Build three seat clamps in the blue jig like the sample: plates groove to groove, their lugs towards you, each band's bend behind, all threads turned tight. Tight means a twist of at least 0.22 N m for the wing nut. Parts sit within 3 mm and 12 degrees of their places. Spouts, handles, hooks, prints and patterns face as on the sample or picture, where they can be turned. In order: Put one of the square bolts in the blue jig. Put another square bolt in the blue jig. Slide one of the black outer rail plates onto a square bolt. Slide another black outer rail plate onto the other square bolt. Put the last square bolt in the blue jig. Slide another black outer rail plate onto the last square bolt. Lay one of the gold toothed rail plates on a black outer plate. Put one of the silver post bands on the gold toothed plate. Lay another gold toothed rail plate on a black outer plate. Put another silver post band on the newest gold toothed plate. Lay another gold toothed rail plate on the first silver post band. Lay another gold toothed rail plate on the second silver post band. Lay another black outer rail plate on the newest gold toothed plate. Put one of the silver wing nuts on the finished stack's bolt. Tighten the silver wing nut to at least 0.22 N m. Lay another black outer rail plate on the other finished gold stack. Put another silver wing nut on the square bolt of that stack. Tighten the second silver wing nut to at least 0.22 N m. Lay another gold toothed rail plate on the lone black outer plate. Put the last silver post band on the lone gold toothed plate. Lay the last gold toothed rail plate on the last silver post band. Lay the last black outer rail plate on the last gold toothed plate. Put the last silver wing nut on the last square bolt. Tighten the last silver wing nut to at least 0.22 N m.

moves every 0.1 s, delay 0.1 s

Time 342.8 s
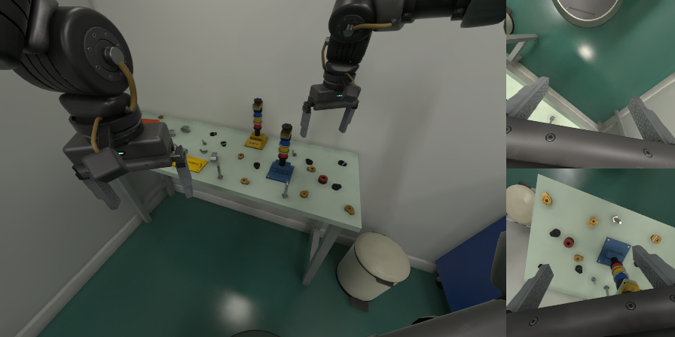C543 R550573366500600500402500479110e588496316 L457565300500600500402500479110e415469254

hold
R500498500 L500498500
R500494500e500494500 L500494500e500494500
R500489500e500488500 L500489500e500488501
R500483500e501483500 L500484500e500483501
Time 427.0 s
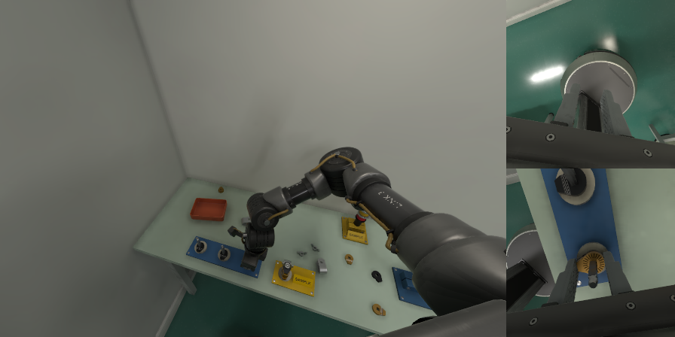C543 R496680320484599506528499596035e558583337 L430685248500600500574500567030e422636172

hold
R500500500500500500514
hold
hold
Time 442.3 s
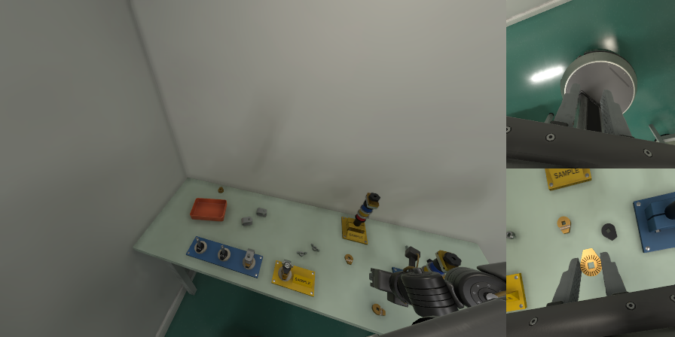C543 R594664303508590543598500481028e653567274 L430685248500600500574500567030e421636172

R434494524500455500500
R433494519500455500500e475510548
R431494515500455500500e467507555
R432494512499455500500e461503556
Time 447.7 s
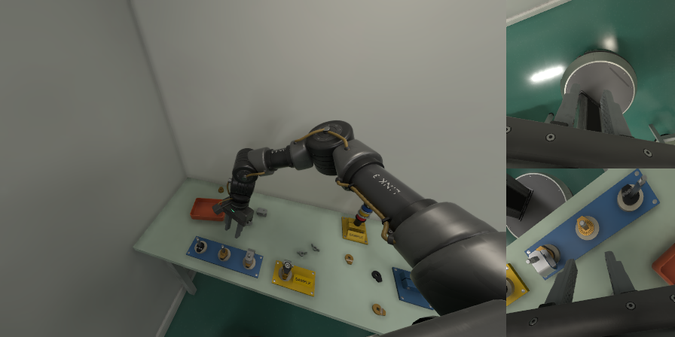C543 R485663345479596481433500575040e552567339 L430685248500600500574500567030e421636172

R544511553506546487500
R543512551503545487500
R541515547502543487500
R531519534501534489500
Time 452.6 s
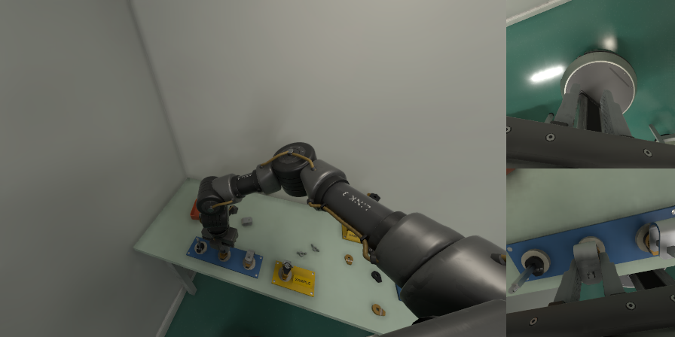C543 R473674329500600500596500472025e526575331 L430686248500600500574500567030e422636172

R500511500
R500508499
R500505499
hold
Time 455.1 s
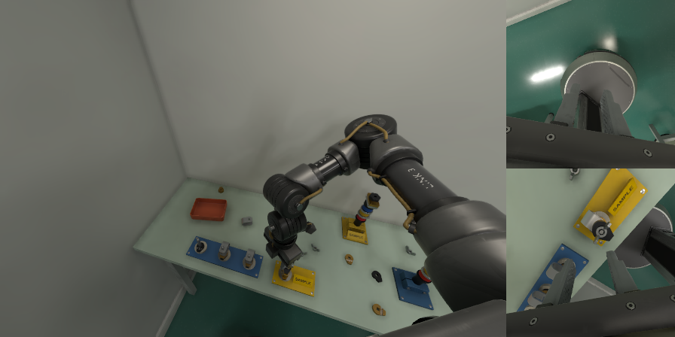C543 R524657311499600500550501414044e571563340 L430685248500600500574500567030e422636172

R558508479499521500500e557509486
R559508480500522500500
R559508480500522499500
R559508480500521499500
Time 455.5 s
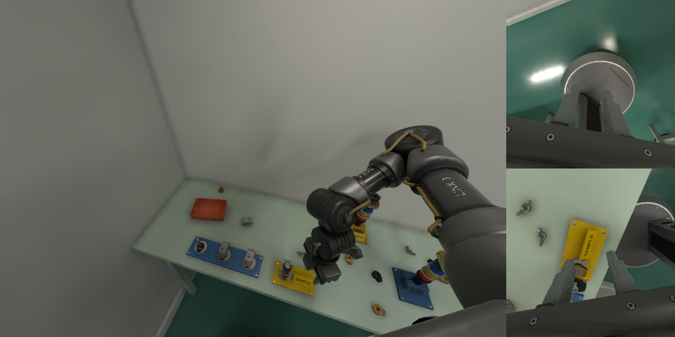C543 R550660302499600500519500402044e596567334 L430685248500600500574500567030e422636172

R559508479500521500500
R559508479500522500500
R559508479500522500500
R556512481500521500500
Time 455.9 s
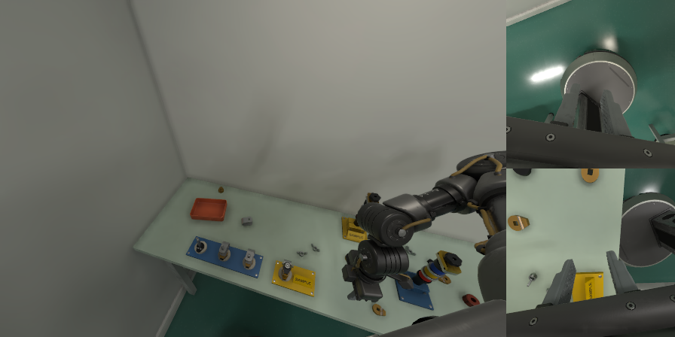C543 R579664292500600500482500402044e637569304 L430685248500600500574500567030e422636171

R552519482500520500500
R541525486500518500500
R523527493500513500500
R509521498500507499500
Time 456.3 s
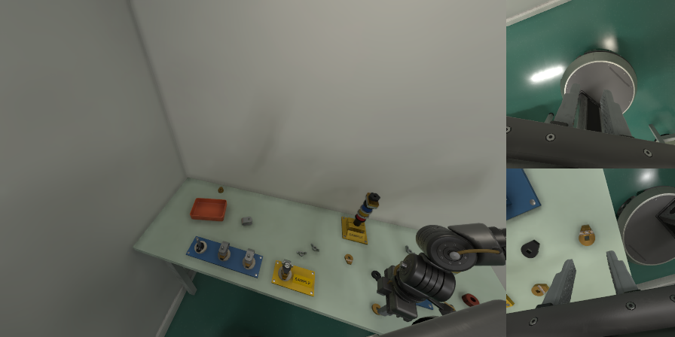C542 R597672286500600500457500410044e649566283 L430685248500600500574500567030e422636172

R502510500500503499500
hold
hold
hold
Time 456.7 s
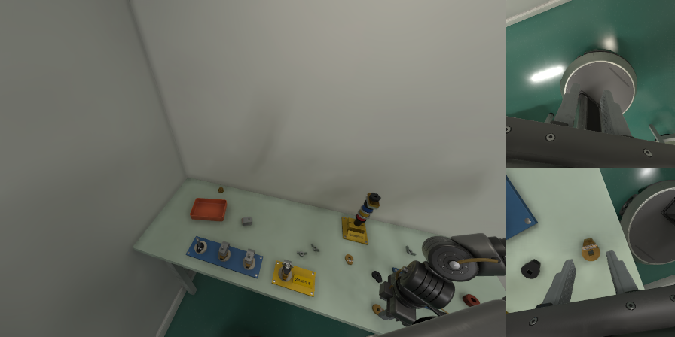C543 R600678285501600500451500413044e650568282 L430685248500600500574500567030e422636171

hold
R500511501
R499522501
R499521500
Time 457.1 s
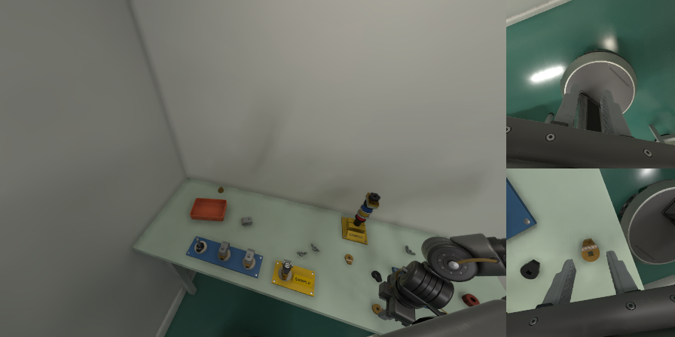C543 R600680286501600500451500413044e649569284 L430685248500600500574500567030e422636172

R500515500500500501460
R500508500500500501460
R500503499500500500460
R500501500500500500460
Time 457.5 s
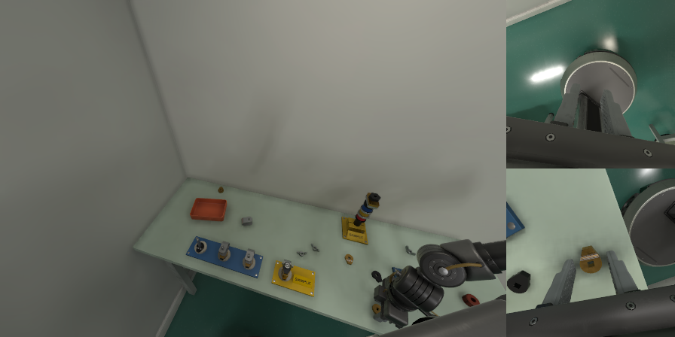C543 R600687286500600500451500413042e647573286 L430685248500600500574500567030e422636172

R500500500500500500471
hold
hold
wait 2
R499485500500490500500
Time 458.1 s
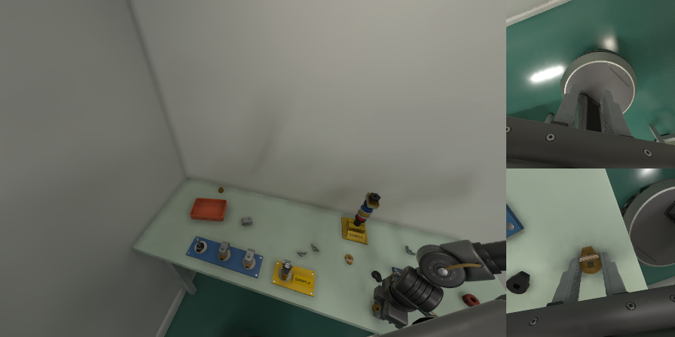C543 R600687286500600500451500413028e647573286 L430685248500600500574500567030e422636172

R497470501500477500500
R489462504500463500500
R479462507500452500500
R470469510500446499500
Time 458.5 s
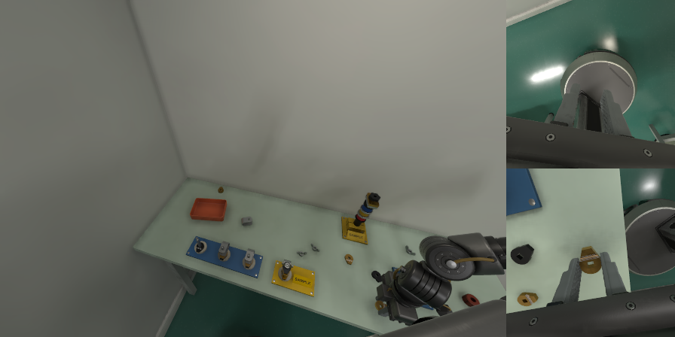C543 R597676286499600500482500402028e649568284 L430685248500600500574500567030e422636172

R462478514500445499500e470507552
R457486516500444500500e457508562
R455492516500445500500e449509561
R455493515500445499500
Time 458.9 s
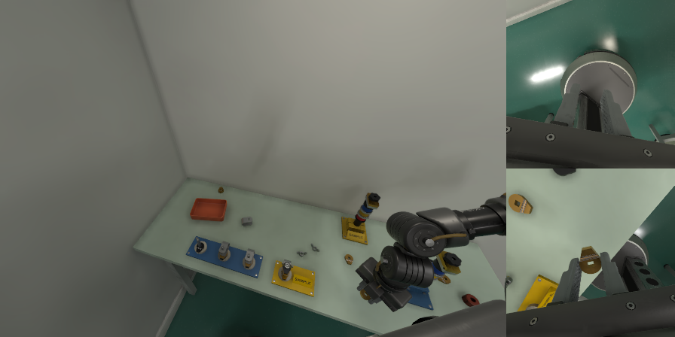C543 R582666292500600500560500420028e637570303 L430685248500600500574500567030e422636171

R455493514500446500500
R455493515500446500500e442498543
R455493516500446500500e440489540
R455494516500447500500e442489531
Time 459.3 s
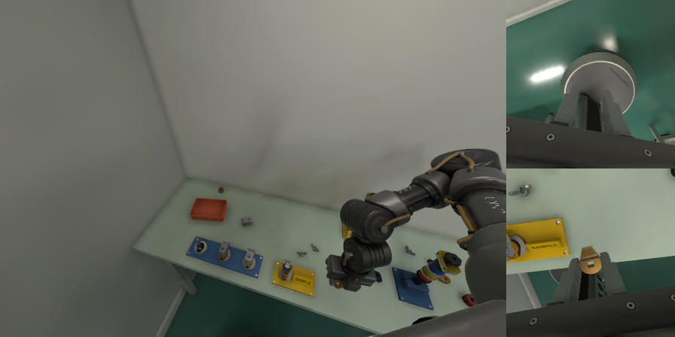C543 R562663298500600500600500492028e612572325 L430685248500600500574500567030e422636172

R454494515500446500500e447492524
R455493515500445500500e448485520
R456493515500446500500e452483516
R456493515500446501500e457488509
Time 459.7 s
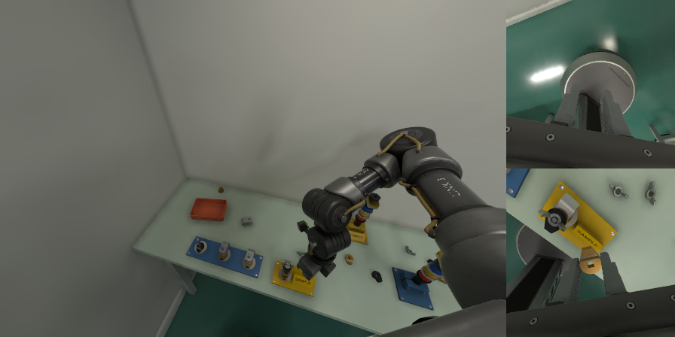C543 R542660305501600500573499568028e587566337 L430685248500600500574500567030e422636172

R455493515500445501500
R455493515500445500500
R455494515500445500500
R455494516500445500500
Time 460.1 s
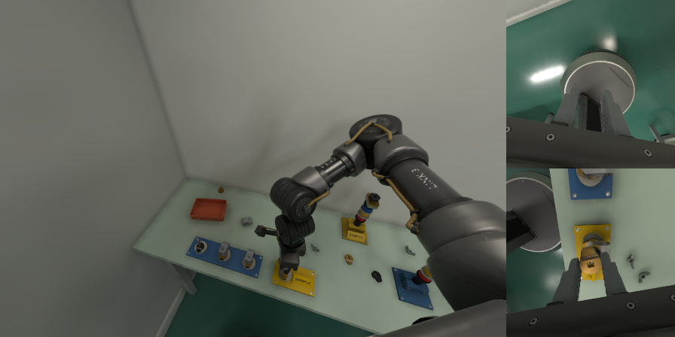C543 R523657312500600500499500600028e569562340 L430685248500600500574500567030e422636172

R455496516500445501500e462490499
R458504514500447501500e462494497
R463512513500449501500e468505496
R476519508500459501500e480516496
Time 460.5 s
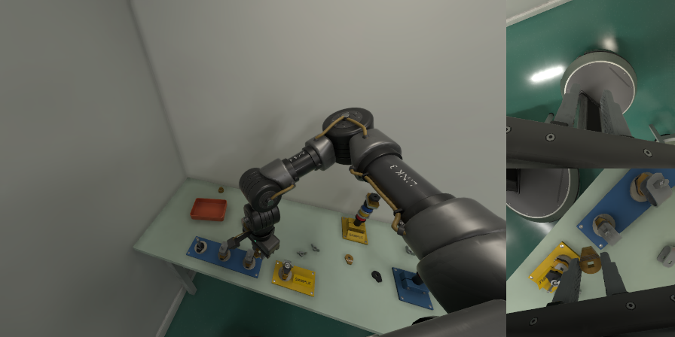C543 R503657318500600500426500567028e552559340 L430686248500600500574500567030e422636172

R490522504501473500500
R498515501501486500500
R500505500500495501500
hold
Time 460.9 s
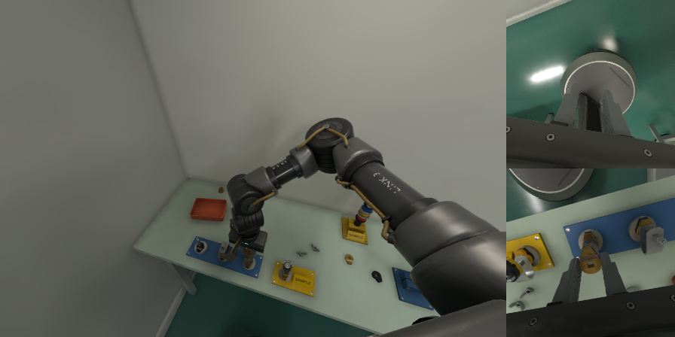C543 R496664321500600500404500529028e545564339 L430685248500600500574500567030e422636171

R500499500500500500500
R501500500
R500501500
R500503499499500500500
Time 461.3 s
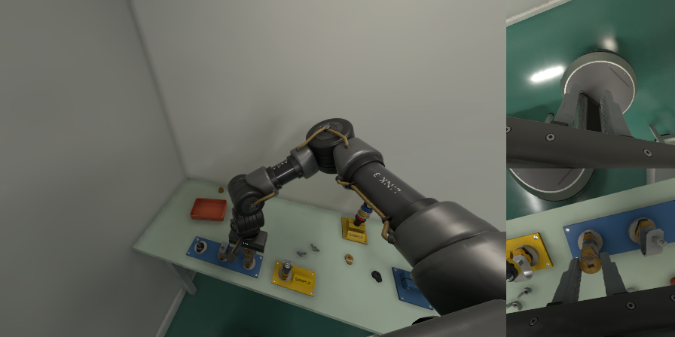C543 R496664321499600500404499528028e546564339 L430685248500600500574500567030e422636172

R500504499
R500506500
R500508501
R500509500
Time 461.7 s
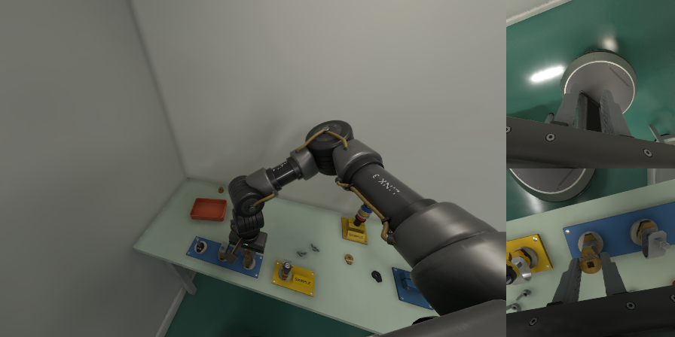C543 R496666321499600499404500528028e546566339 L430685248500600500574500567030e422636172

R500510499
R500509500
R500507500
R500504500
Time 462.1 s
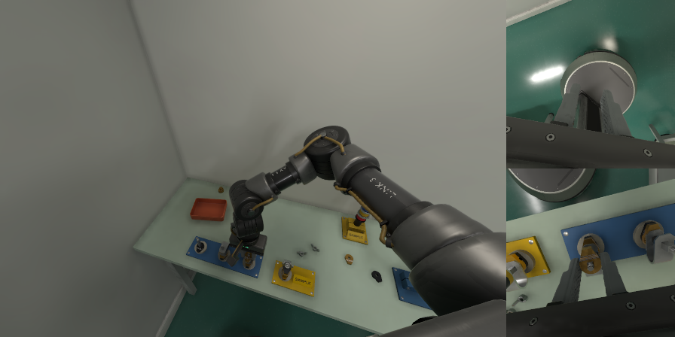C543 R496670321500600499404500528028e545569338 L430685248500600500574500567030e422636172

R500502500
hold
hold
R500500500500500500515
hold
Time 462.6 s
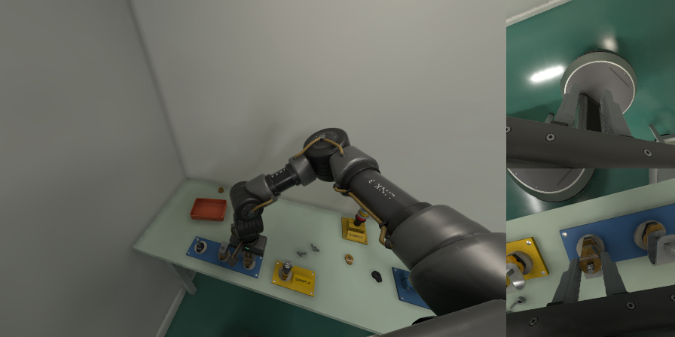C543 R496672321499600499404500528028e545570338 L430685248500600500574500567030e422636172

hold
hold
hold
hold
R500497500500500500509
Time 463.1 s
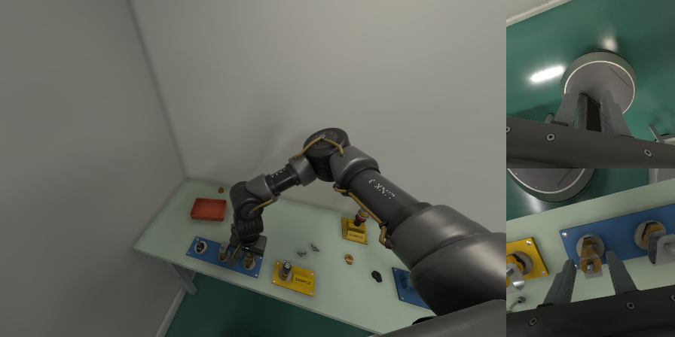C543 R496672321500600499404500528043e545570338 L430685248500600500574500567030e422636172

R501485500500502500500
R505474500500508500500
R521473502500523500500
R540478504500539500500
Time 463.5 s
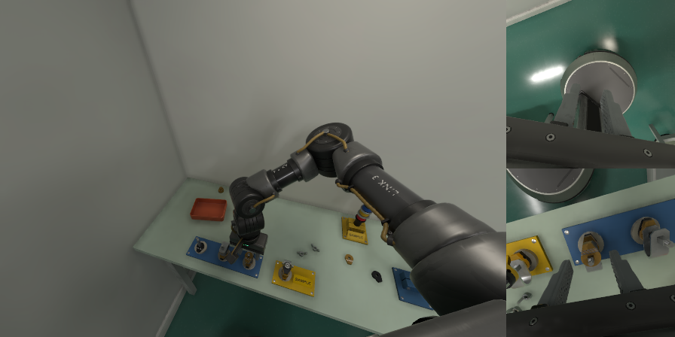C543 R497666321499600499406500533052e547566339 L430685248500600500574500567030e422636172

R555483505500549500500
R561488506500554500500
R563491506499556500500e567493494
R563491506500556500500
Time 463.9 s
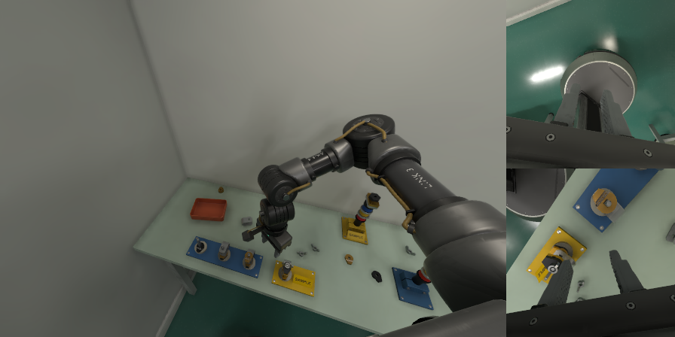C543 R518658323499600500449499586052e570562340 L430685248500600500574500567030e422636171

R562491505500555499500
R563491505499556499500
R563491506500556500500
R564491506500556500500e563489465
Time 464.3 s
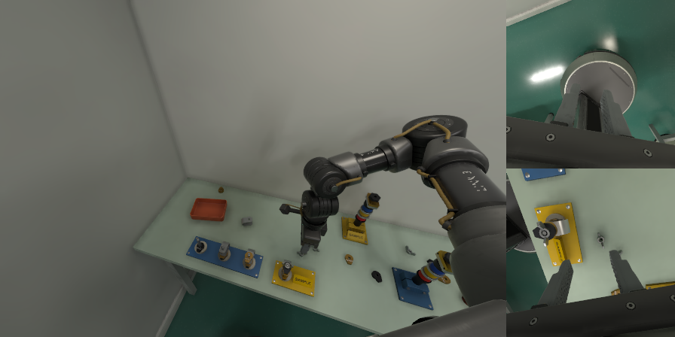C543 R546654326499600500531500595052e601559333 L430686248500600500574500567030e422636172

R563491505500555500500
R561491505500555499500
R561491506499555499500
R562491506500556500500
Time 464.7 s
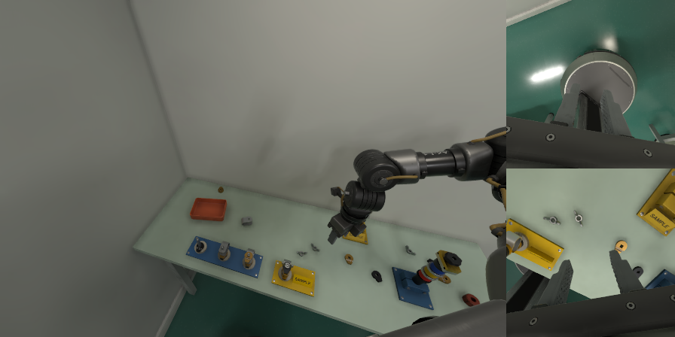C543 R574649328500600501592500539052e628555316 L430685248500600500574500567030e422636172

R563492506500556500500
R564492505500556499500e531498456
R563493503500555499500e524498458
R562495500500554499500e520500461
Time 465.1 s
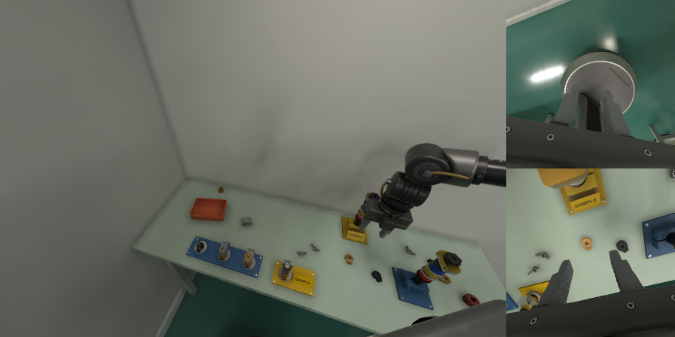C543 R602646331500600500590500456052e644555294 L430685248500600500574500567030e422636172

R562497497500555499500
R563499494500555500500
R564502491500555500500
R563504489500556499500
